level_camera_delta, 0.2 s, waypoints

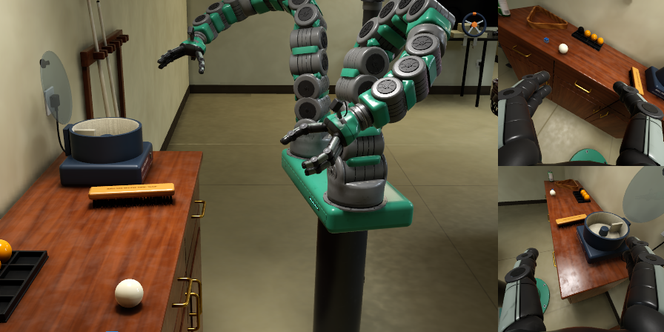R -231 386 2050, -30 43 -85, -95 -12 27, 126, tips 0 -75 146, 12 74 147, -12 74 147. L 113 433 1270, -86 45 -24, -38 -26 89, 95, tips 0 58 146, 12 -54 147, -12 -54 147. Camera 693, 0 34 94, 100 0 0

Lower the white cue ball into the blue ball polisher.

R500500500 L457525471496499495493t500494500i500504500m500504500
